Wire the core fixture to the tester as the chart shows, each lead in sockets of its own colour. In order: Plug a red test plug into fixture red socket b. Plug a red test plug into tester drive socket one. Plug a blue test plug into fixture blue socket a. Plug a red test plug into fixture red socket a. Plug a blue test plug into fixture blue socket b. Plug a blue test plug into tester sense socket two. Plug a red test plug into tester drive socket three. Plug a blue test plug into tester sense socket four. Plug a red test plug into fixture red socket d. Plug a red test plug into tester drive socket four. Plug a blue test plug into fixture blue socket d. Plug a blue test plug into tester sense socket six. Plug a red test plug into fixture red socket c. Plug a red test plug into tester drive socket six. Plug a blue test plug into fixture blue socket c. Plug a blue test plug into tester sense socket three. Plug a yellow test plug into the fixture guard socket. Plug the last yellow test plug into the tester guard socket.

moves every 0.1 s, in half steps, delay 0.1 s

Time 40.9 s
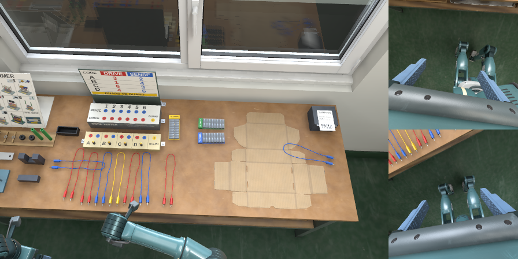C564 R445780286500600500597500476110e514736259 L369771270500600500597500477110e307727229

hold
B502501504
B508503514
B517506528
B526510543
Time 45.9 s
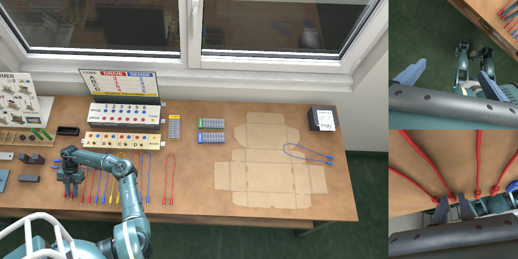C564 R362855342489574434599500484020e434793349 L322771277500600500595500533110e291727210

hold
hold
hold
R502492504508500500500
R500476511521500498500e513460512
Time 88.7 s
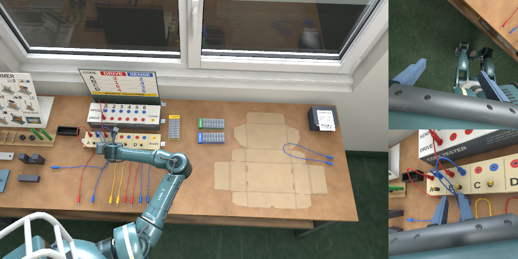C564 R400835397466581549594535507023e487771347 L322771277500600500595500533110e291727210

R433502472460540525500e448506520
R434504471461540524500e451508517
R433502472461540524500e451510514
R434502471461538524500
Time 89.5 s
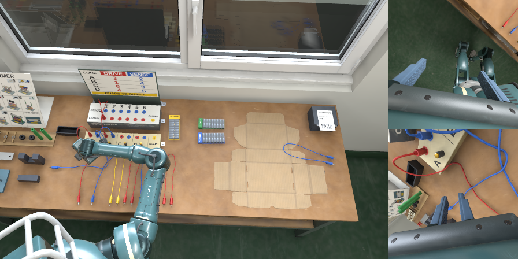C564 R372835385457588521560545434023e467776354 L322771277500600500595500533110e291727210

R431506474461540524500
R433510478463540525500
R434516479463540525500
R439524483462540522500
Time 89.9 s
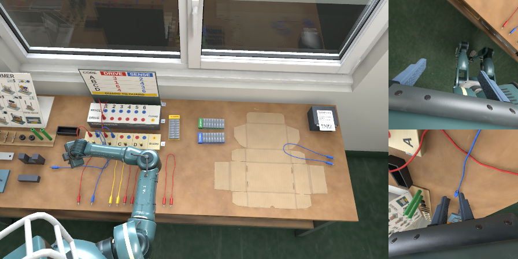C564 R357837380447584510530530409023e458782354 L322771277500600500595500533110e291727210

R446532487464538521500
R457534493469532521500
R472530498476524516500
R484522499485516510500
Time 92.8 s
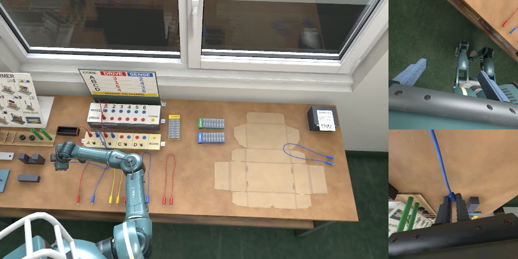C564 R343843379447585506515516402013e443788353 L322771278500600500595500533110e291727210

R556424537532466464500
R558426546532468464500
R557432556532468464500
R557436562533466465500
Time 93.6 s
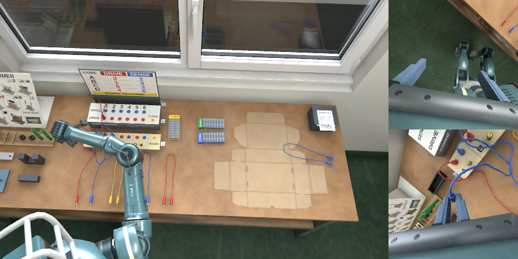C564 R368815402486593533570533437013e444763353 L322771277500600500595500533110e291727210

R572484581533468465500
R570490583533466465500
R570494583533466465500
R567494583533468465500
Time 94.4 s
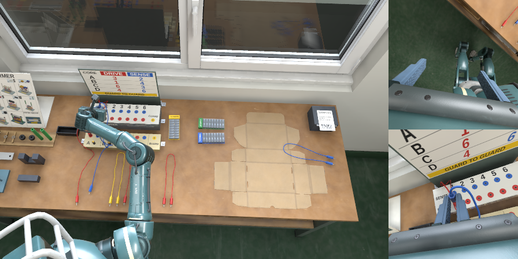C564 R397811436504570571599505489013e454760353 L322771277500600500595500533110e291727210

R534550549508492491500
R519570532
R506574520
R500564511
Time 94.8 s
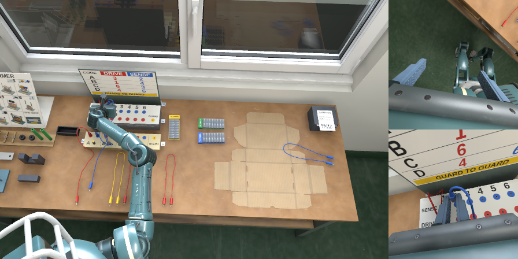C564 R403823445504567574600500495013e455766354 L322771278500600500595500533110e291727210

R500538506
R499514501
hold
R500500500
hold
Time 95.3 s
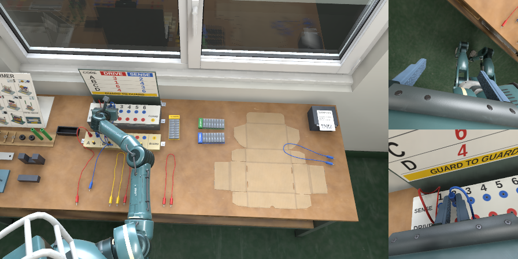C564 R403830446504566575600500495013e452771355 L322771278500600500595500533110e291727210

R500502500
R501510499
R500522500
R500528500
R499528499
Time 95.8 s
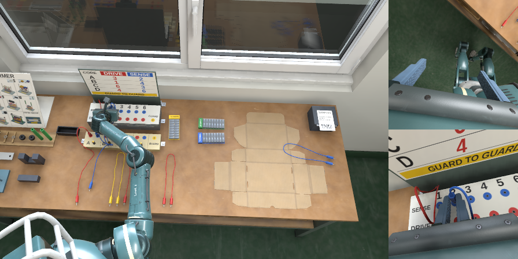C564 R403833446504567575600500495013e451773355 L322771278500600500595500533110e291727210

R500530497497500500500
R501540496493500499500
R501544496
R503552494490500499500
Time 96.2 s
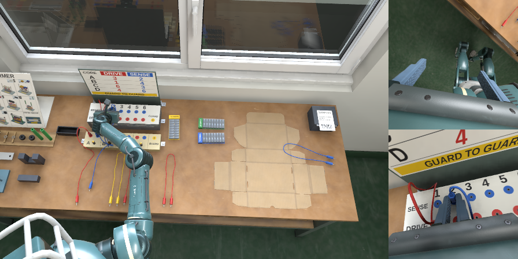C564 R403836446504566575600500495013e451775355 L322771277500600500595500533110e291727210

R503546494
R503542494
R501528496493500499500
R501514499496500499500
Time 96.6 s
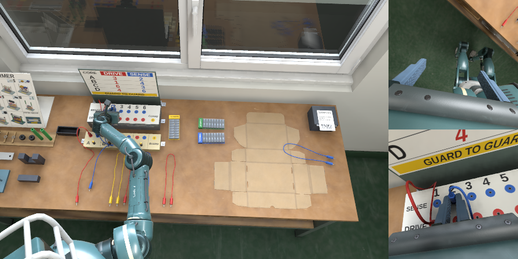C564 R403837446504566575600500494013e450776354 L322771277500600501595500533110e291727210

R501506499497500500500
R501502499
R500502500500500500500
hold
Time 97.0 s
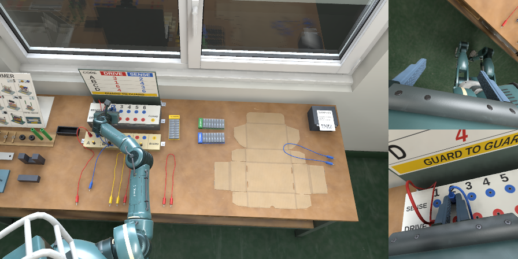C564 R403837446504566575600500495013e451776355 L322771277500600500595500533110e291727210

hold
hold
R501502499499500501510
hold
hold
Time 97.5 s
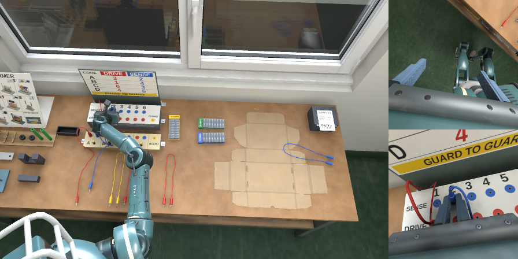C564 R403837446504566575600500495021e451776355 L322771278500600500595500533110e291727210

hold
R498488490
R499470469
R498450446499500499500
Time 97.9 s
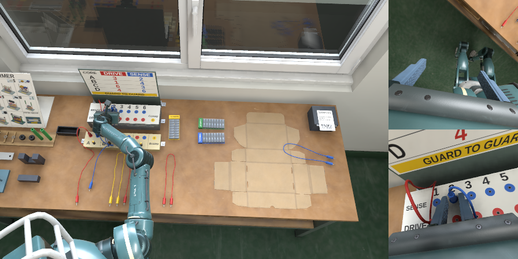C564 R403836445504567574600501495023e452775355 L322771278500600500595500533110e291727210

R496436425493500499500e544436495
R493432414479500499500
R492436404459498500500
R480448396445496500500
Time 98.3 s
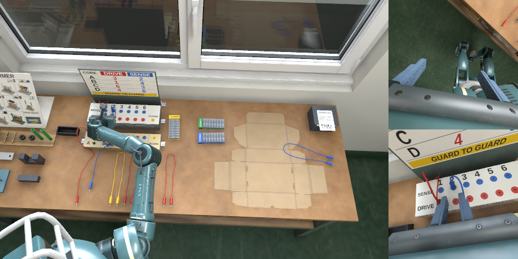C564 R402824431504571570600500495023e460763354 L322771277500600500595500533110e291727210

R464468389442496500500
R449488385441496499500
R440502386441498499500
R436514384439498500500
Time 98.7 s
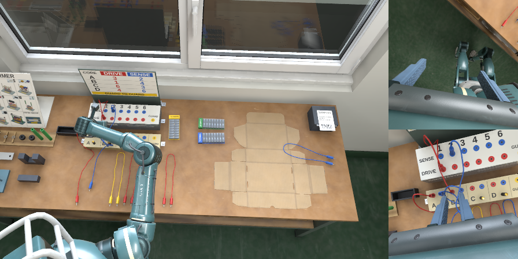C564 R396817409502593538600498497023e460757352 L322771277500600500595500533110e291727210

R437522386439498500500
R439530390442496500500
R440536391442496500500
R445542395442498500500
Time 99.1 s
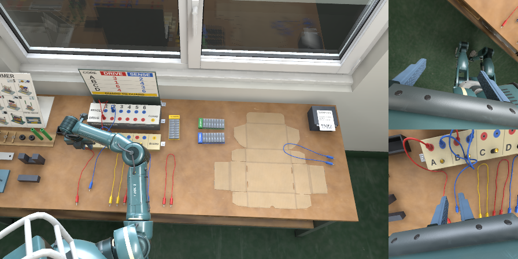C564 R383821385502600496600498500023e448761353 L322771278500600500595500533110e291727210

R448548398442498500500
R453552404445498500500
R464556413449498501500
R477556431455498501500
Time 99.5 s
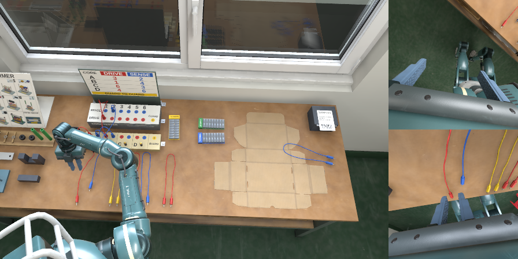C564 R372830363503590456600498503023e436774353 L322771278500600500595500533110e291727210

R487552452463498501500
R496534472477500501500
R500516489492500500500
hold
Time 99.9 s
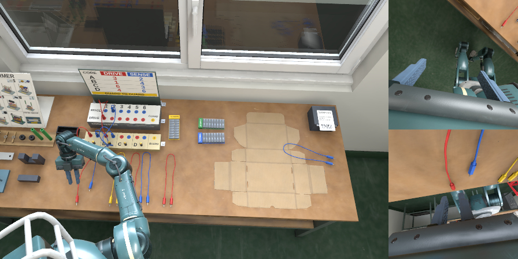C564 R369841352503574433600500504023e430786350 L322771278500600500595500533110e291727210

R500500500500500500500
hold
R500512486
R502530460500498500500
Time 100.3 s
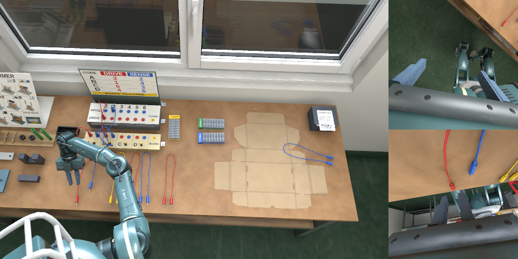C564 R369841352503574433600500504023e430786350 L322771278500600500595500533110e291727210

R501544443500496500500e518516504
R501544443
R502544455500498500500
R501546470
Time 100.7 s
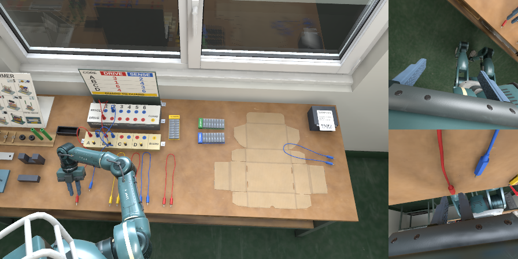C564 R369850341504574433600500506023e433789350 L322771277500600500595500533110e291727210

R500536483
R500518492
hold
hold
R500504497500500500477
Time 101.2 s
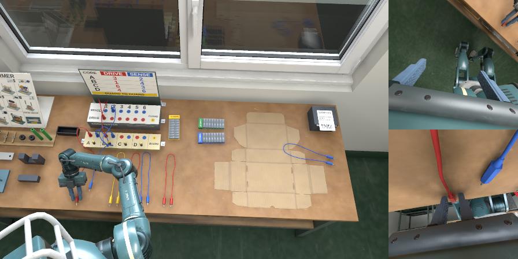C564 R369855338504574433600500506023e434793350 L322771277500600500595500533110e291727210

hold
hold
hold
R499500501503500500500
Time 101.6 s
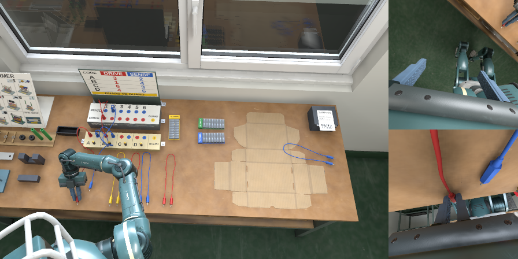C564 R369855338505574433600500506013e434793350 L322771277500600500595500533110e291727210

R499476510513500501500
R502446524527502501500
R511416549542504502500
R523404572551504501500
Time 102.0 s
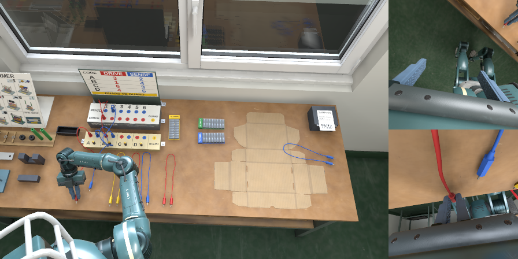C564 R369850340504580440600499506013e436787351 L322771278500600500595500533110e291727210

R538408597555504500500
R550420613558502500500e555408503
R559432624559502498500e555420497
R562438630559504498500e556434493
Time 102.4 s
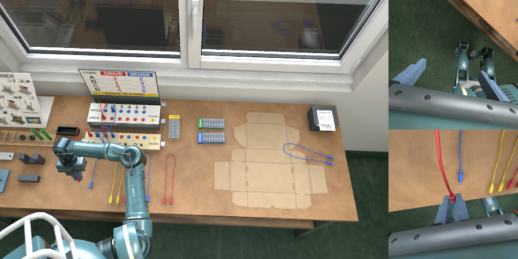C564 R376831359502597476600498503013e447768354 L322771277500600500595500533110e291727210

R562442633561504500500e556446490
R563444631561504500500
R566450634561504500500
R566458637559504501500
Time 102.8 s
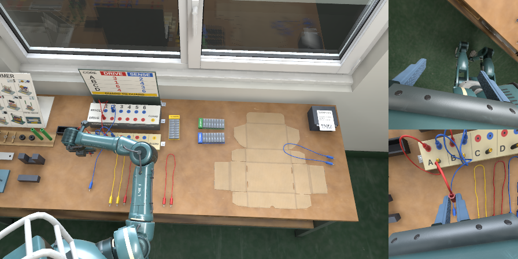C564 R390819386503598520600498499013e459756352 L322771278500600500595500533110e291727210

R568470638561504500500
R569480637559504498500
R561496624552502500500
R554514609542502502500
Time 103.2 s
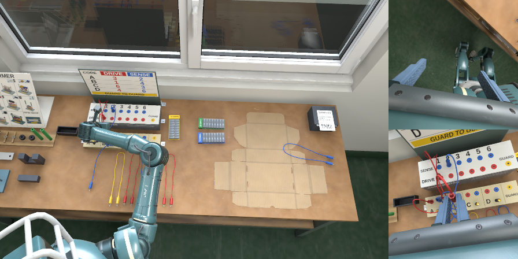C564 R404811415504581559600499495013e468754351 L322771277500600500595500533110e291727210

R538546580527502501500
R520572549
R506582525
R500572514
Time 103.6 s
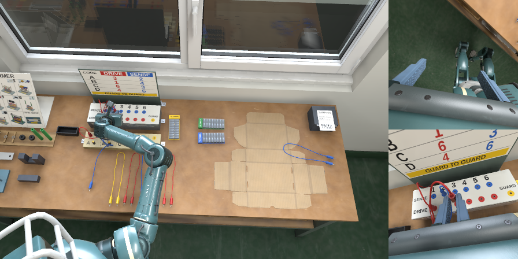C564 R412819433505567574600500494013e470762352 L322771278500600500595500533110e291727210

R500544506
R500518500
hold
hold
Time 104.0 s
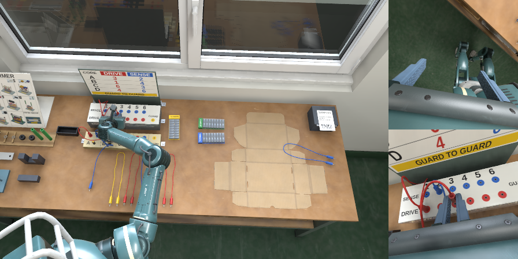C564 R413829435504567574600500494013e468767353 L322771278500600500595500533110e291727210

R497510500
R497520500
R497528500e490506502
R499530499
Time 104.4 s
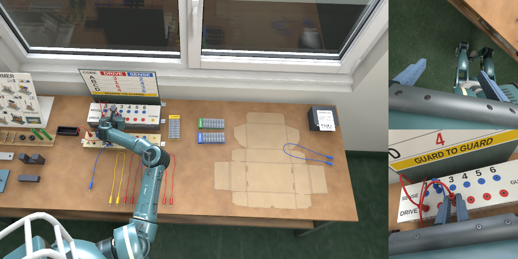C564 R412831435504567574600500494013e467768353 L322771277500600500595500533110e291727210

R500530497497500500500
R503540497493498499500
R503546497490498499500
R503552494490500499500
